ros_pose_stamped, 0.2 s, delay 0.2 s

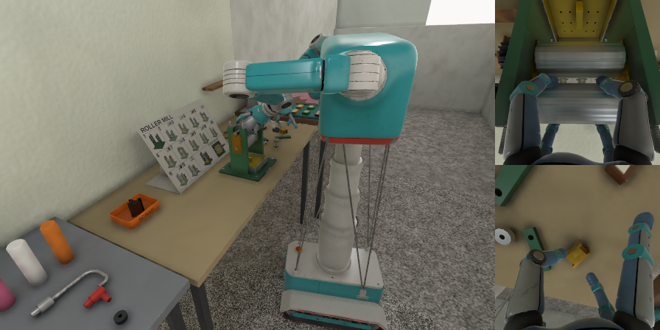R 300 -439 49, 0 1 -100, -66 -75 -1, 44, tips 0 -29 123, 93 0 112, 0 28 123, -96 0 108. L 420 -31 202, 75 -20 -63, -24 80 -55, 73, tips 0 44 123, 45 0 123, 0 -42 123, -43 0 123. Base. Camera 152 1015 619, 22 -84 -49, -97 -22 -6
right_pose: {position: {x: 0.2996, y: -0.4388, z: 0.0495}, orientation: {x: -0.935, y: 0.354, z: 0.000, w: 0.005}}
right_gripper: {position: 0.0437}
right_thumb: {thumb_x: 0.0000, thumb_y: -0.0286, thumb_z: 0.1233}
right_index: {index_x: 0.0929, index_y: 0.0000, index_z: 0.1115}
right_middle: {middle_x: 0.0000, middle_y: 0.0285, middle_z: 0.1234}
right_ring: {ring_x: -0.0964, ring_y: 0.0000, ring_z: 0.1081}
left_pose: {position: {x: 0.4196, y: -0.0315, z: 0.2020}, orientation: {x: -0.231, y: 0.872, z: -0.216, w: 0.373}}
left_gripper: {position: 0.0730}
left_thumb: {thumb_x: 0.0000, thumb_y: 0.0443, thumb_z: 0.1231}
left_index: {index_x: 0.0447, index_y: 0.0000, index_z: 0.1229}
left_middle: {middle_x: 0.0000, middle_y: -0.0421, middle_z: 0.1230}
left_ring: {ring_x: -0.0431, ring_y: 0.0000, ring_z: 0.1229}
base: {forward: 0.0000, left: 0.0000, turn_left: 0.000}

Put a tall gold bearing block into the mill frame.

right_pose: {position: {x: 0.2991, y: -0.4387, z: 0.0497}, orientation: {x: -0.935, y: 0.354, z: -0.001, w: 0.005}}
right_gripper: {position: 0.0442}
right_thumb: {thumb_x: 0.0000, thumb_y: -0.0289, thumb_z: 0.1233}
right_index: {index_x: 0.0960, index_y: 0.0000, index_z: 0.1084}
right_middle: {middle_x: 0.0000, middle_y: 0.0288, middle_z: 0.1235}
right_ring: {ring_x: -0.0964, ring_y: 0.0000, ring_z: 0.1079}
left_pose: {position: {x: 0.4185, y: -0.0318, z: 0.1954}, orientation: {x: -0.232, y: 0.871, z: -0.218, w: 0.373}}
left_gripper: {position: 0.0582}
left_thumb: {thumb_x: 0.0010, thumb_y: 0.0233, thumb_z: 0.1181}
left_index: {index_x: 0.0087, index_y: 0.0010, index_z: 0.1109}
left_middle: {middle_x: 0.0100, middle_y: -0.0082, middle_z: 0.1120}
left_ring: {ring_x: -0.0181, ring_y: 0.0010, ring_z: 0.1169}
